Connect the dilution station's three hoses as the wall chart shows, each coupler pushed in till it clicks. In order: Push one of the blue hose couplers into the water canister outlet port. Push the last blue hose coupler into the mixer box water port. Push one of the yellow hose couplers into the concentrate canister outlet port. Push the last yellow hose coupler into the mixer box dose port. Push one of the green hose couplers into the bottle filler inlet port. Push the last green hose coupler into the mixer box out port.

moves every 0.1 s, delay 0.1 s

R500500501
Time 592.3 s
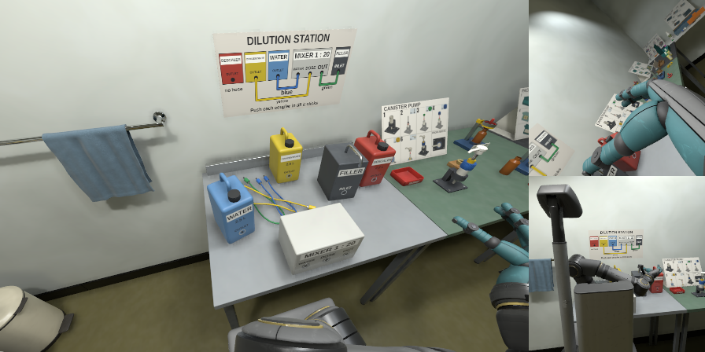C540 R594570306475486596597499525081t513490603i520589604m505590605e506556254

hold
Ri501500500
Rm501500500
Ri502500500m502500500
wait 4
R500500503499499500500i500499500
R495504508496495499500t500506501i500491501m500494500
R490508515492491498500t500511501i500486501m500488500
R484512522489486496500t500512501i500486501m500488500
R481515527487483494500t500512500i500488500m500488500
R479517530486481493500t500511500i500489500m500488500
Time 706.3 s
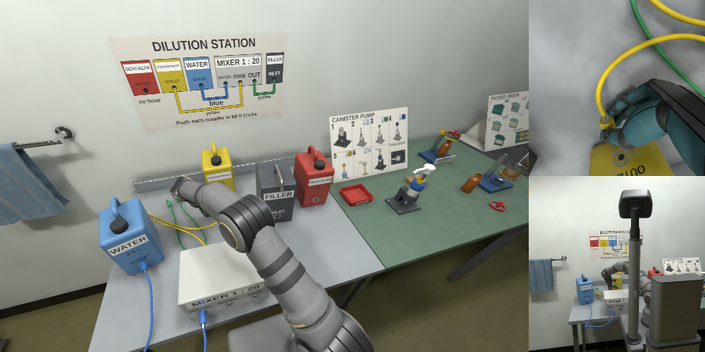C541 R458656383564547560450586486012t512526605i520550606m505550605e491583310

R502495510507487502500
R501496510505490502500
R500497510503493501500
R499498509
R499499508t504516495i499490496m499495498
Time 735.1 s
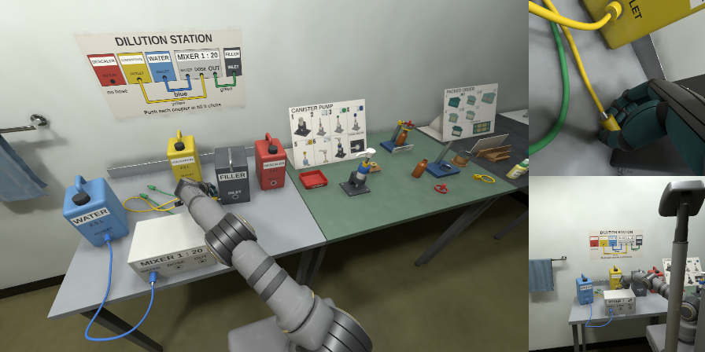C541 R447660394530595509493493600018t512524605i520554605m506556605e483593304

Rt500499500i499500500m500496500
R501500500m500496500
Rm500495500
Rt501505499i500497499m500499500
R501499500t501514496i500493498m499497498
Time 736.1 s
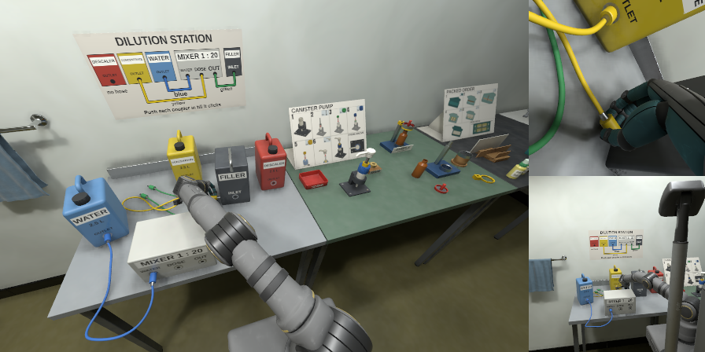C541 R446657394530595509493493600013t512526604i520551605m505551605e483593304

Ri498493498
hold
R501498500
hold
hold
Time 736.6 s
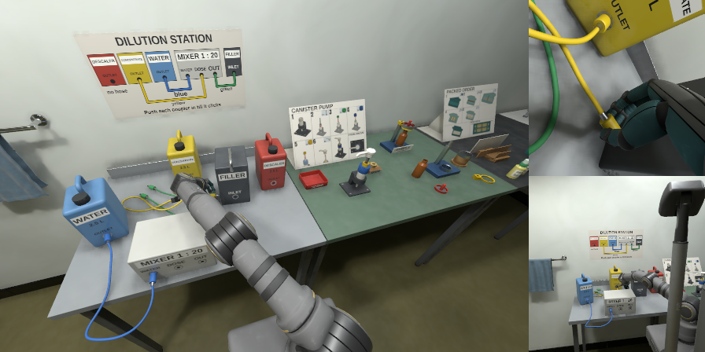C541 R446654394530595509493493600013t512526604i520552605m506551605e484592304

R497484496501499495500
R493469491501499490500
R490455479501498484500
R490448467501497480500i499492497
R492447456501496477500t502517494i499491496m499493497
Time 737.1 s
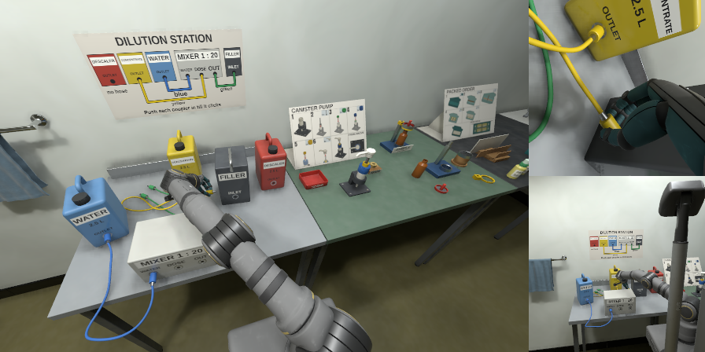C541 R444645390541591510491493599013t512526604i520552605m506551604e483592303

R493449448501496477500t502519494i499490497m499492497
R494454442501494480500t503520493i498490497
R494458438501492484500
R495462435500488490500t503519493i498489496m500491496
R496466432500485495500
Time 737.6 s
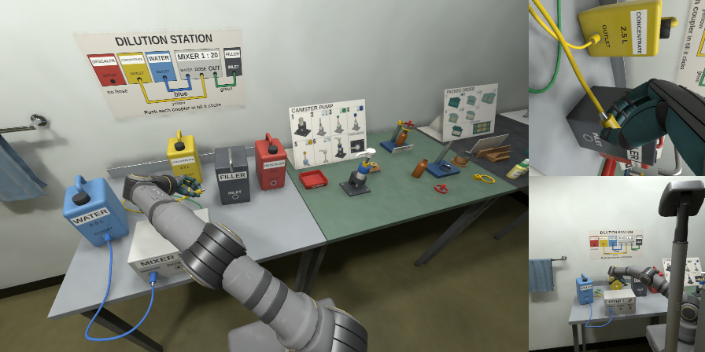C541 R441626370562577517481494598012t512527604i519552606m505551605e480581289

R496470430499483499500
R497474428499483501500
R496478427498483502500
R497483427498483502500
R498490432496483502500
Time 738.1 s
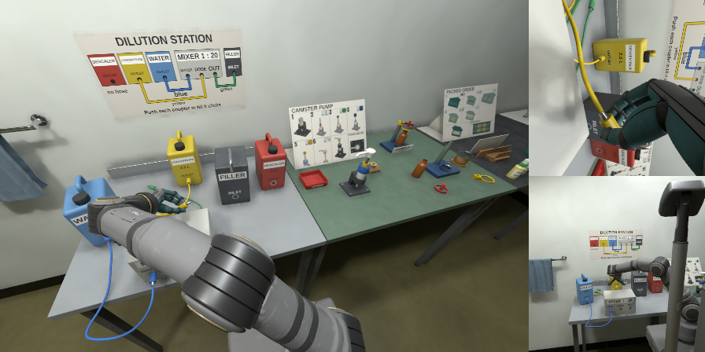C541 R439615343557576530459495591012t513527604i520552605m505551605e491562271

R500498440494482502500
R503505452491481501500
R505510461488480500500
R506513468486479499500t500517494i499490496m499493497
R506515471485478498500t500513496i499492497m500495498
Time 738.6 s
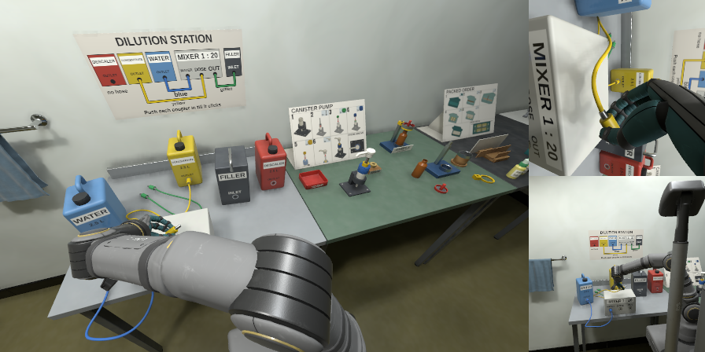C541 R438616322547580536437502578012t514526604i520552605m505551604e505553265

R506516472485478497500t500515495i499491497m500494498
R506516473485479496500t501517494i498490497m500493497
R505517475486479495500t501519493i498489496m499492496
R505519477486479494500
R503521480486478494500
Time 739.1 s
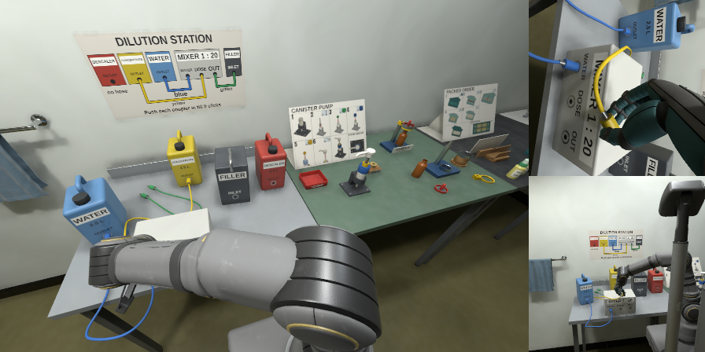C541 R440622311542585533418519554012t513526604i520552605m505551605e514550265

R503524483486478493500m500492497
R501526487487479492500
R501529489488479491500t500516495i498491497m500494498
R499530491489479491500t500514495i499492497
R499531493489479490500
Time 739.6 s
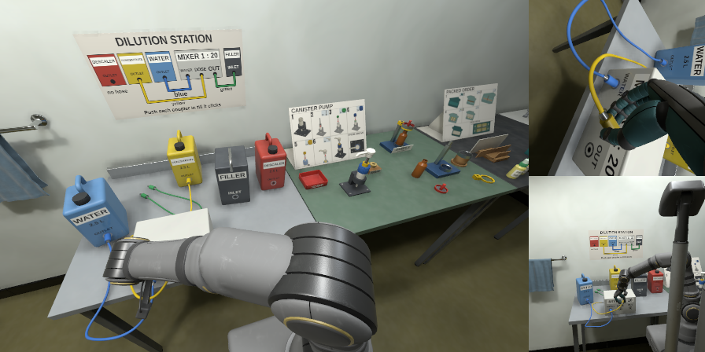C541 R441633304542586530410536524013t512526604i520551605m506551605e514550266

R499532494490479489500
R498532494491479489500t501513496m499495498
R498531495492479489500
R498528495493481489500i498493498
R499524496494484490500
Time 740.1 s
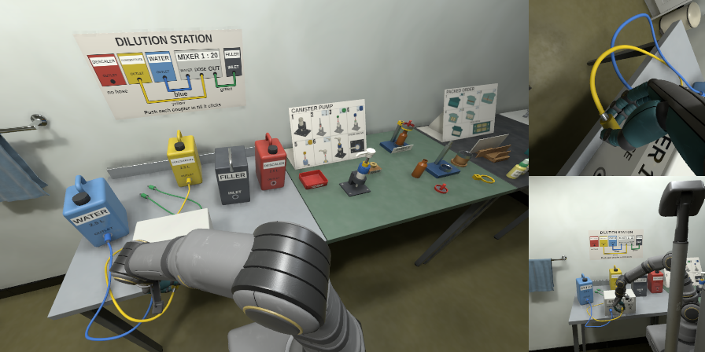C541 R440645301546583532414551493013t512526604i520551605m505551605e505553269

R499520496495487492500
hold
R500506499
hold
hold
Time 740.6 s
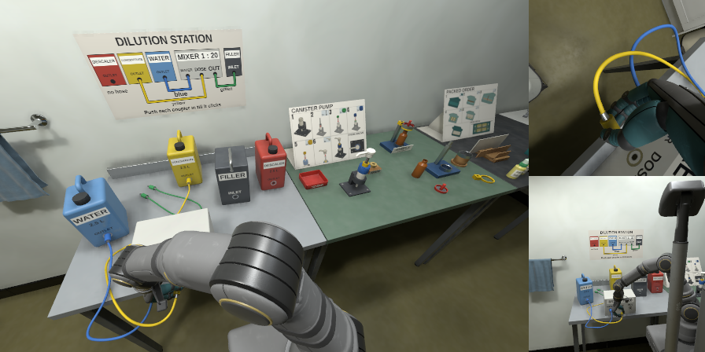C541 R439651300549580534421557479013t512526604i519552605m505551605e499556271

R501500501
hold
hold
R501499501500499500500
hold
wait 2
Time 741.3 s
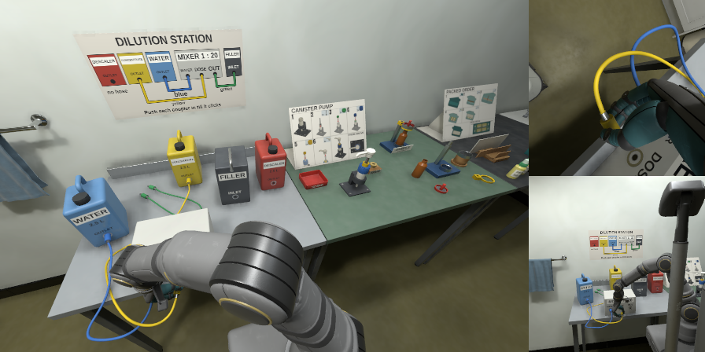C541 R439651300548580535421557478013t512526604i519552605m505551605e499556271

hold
hold
hold
hold
hold
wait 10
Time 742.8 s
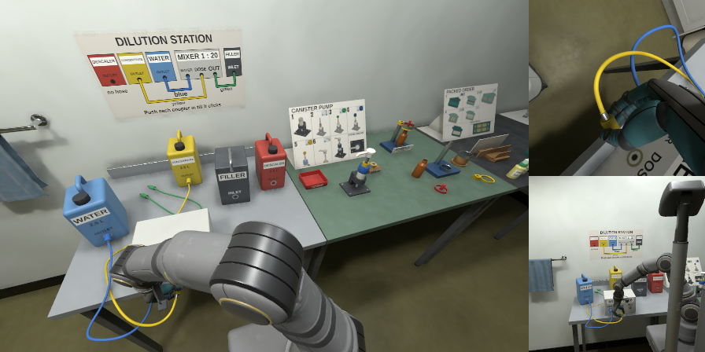C541 R439651300548580535421557478013t512526604i519551605m505551605e499556271

hold
R500500502
R499500506500497500500
R498500512501495500500
R498499516502492500500i499492497m500494497
R498499518502492501500
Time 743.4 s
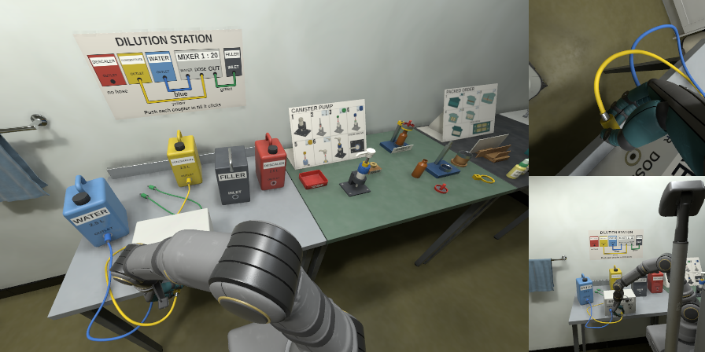C541 R439651302548580536421557477013t512526604i519551605m505551605e499556272

R498499517501493501500
R498500515
R498500512
R499500509501499500500
R499499508
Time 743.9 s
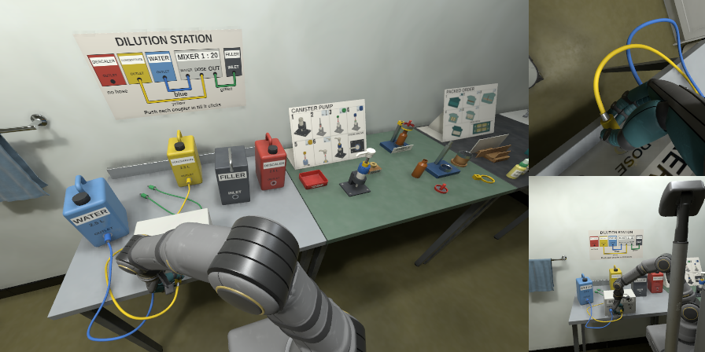C541 R438651308544580541423557471013t512526604i519551605m505551605e498557274

R499499507
hold
hold
hold
R501499504498500508500
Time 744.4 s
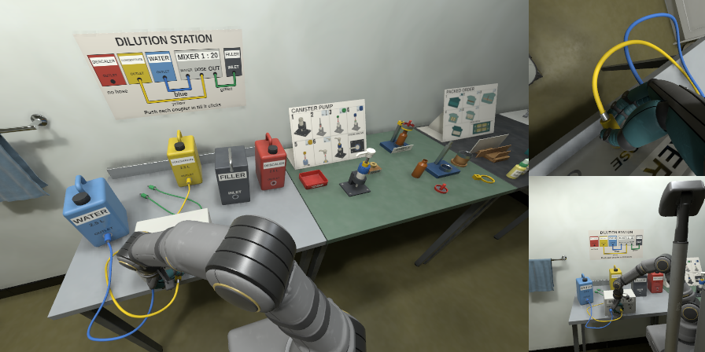C541 R437651310544579542423558472013t512526604i519551605m505551604e497558275

R502498506495500515500
R502498508493500521500t500514496
R502498509493500524500t500516495i499491497m500494498
R502498509493500525500t500518494i499490497m500493497
R503497508494500525500t500519493i498489496m500492497
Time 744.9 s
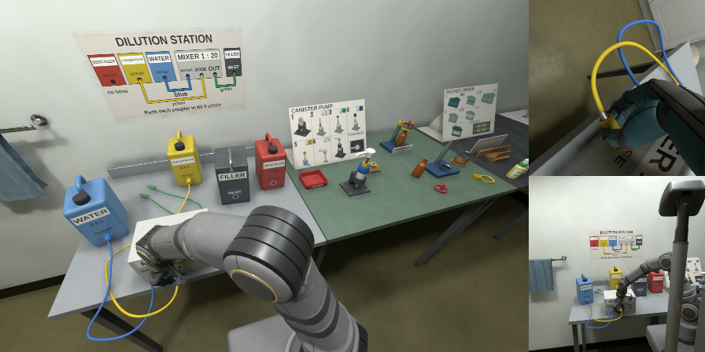C541 R437651311529589537414541468013t513526604i520551605m505551604e503555277

R504498506494501525500i498489496
R504498506494501525500m499493497
R504498506494501525500e527499521
R504499506494501525500e527501524
R504499506494501525500e524504524
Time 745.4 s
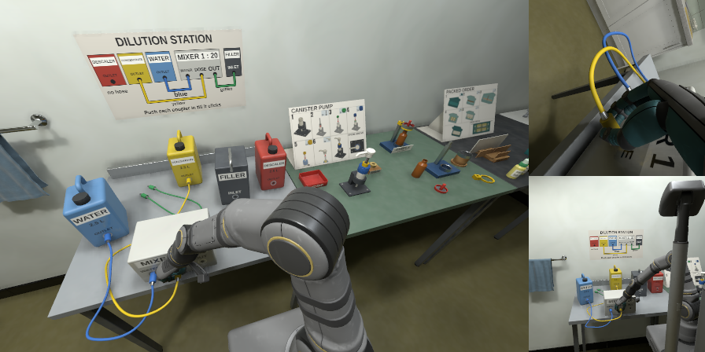C541 R437651312497596528406507466012t513526604i519551605m505551605e514552282

R504499506494501524500e519505523
R503498506496501519500
R501498506
Rt499518494m500491496
hold
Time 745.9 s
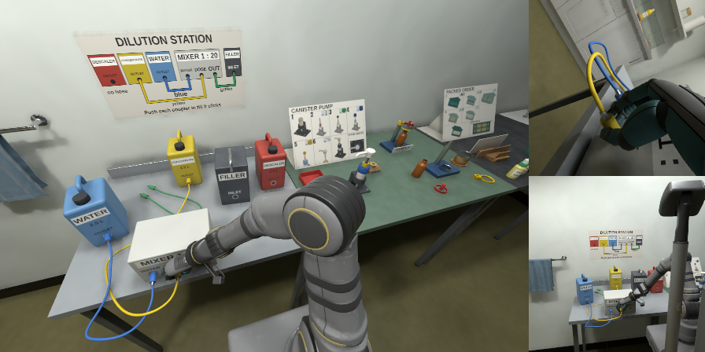C541 R437651312471593521408479467012t513527604i519551605m505551605e521554290

hold
hold
R499500504502500493500
R498500503504500485500
R497500504506500479500
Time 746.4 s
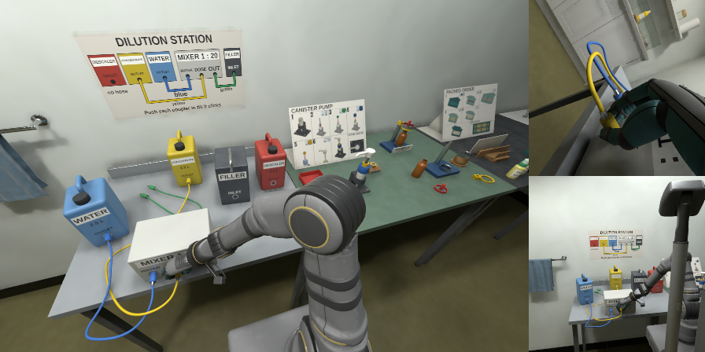C541 R437651312471593521408479467012t513527604i519551605m506551605e521554290

R496499504507500477500
R496499504508501476500
R496499505508501476500
R496499505509501475500m499493497
R496499506509501475500
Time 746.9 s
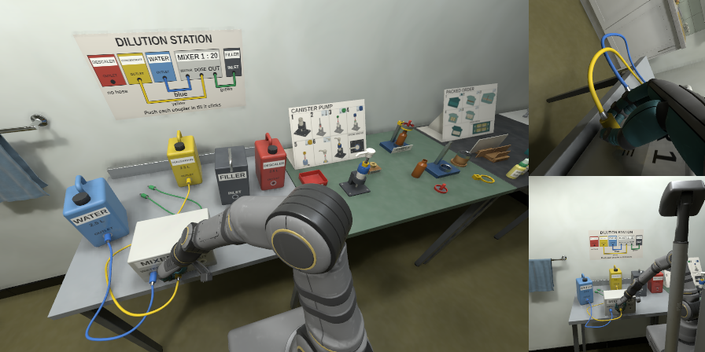C541 R437651312499596528407509465012t513526604i519551605m506550604e513553283

R496500506509501475500
R497500506509501475500
R497500506509501475500
R497501506508501476500
R498500506507501482500
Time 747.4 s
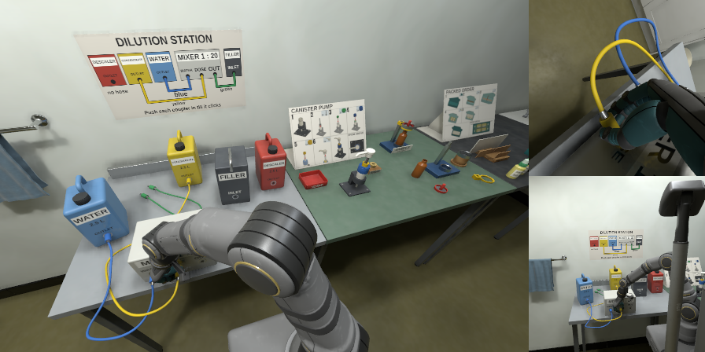C541 R436651313530588537415543468012t514526604i519551605m506550604e502556278

R499500506t497518493
hold
hold
hold
hold
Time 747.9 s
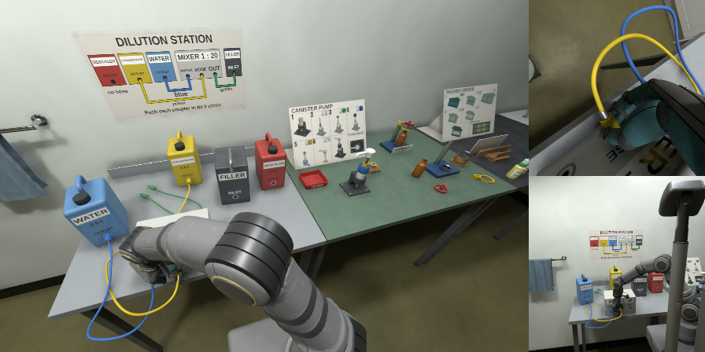C541 R436651313544579542423557472012t513527604i519551605m506551604e496559277

R501499505499500508500
R501498505497500516500
R502498505496500522500
R503498505496500525500t496518493
R503498505495500525500
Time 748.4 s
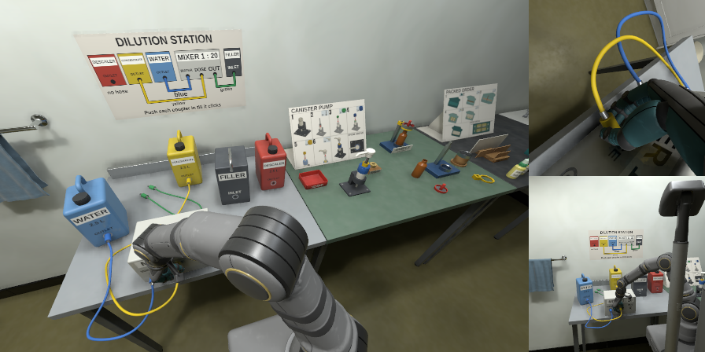C541 R436651313531587539415544470012t513526604i519551605m506551604e501556277

R503498505495500526500
R503499505494500525500
R503499506494500525500
R503499506494500525500e532501529
R503499507494500525500e535506537
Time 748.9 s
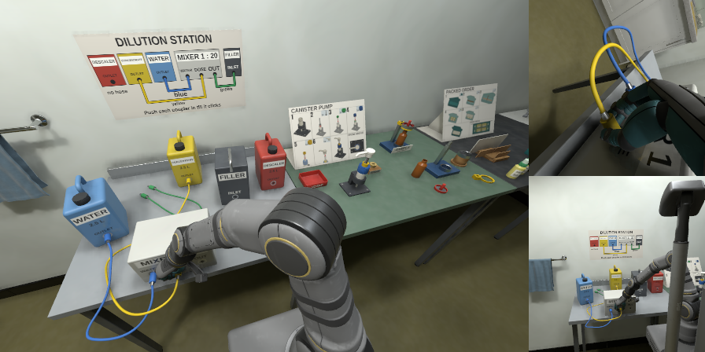C541 R436651313500595532406511467012t512526604i519551605m506551604e512553282

R503499507494500525500e537511541
R503498507495500524500e531512536
R502498507497500519500e521509524
R500498507e510506513
hold
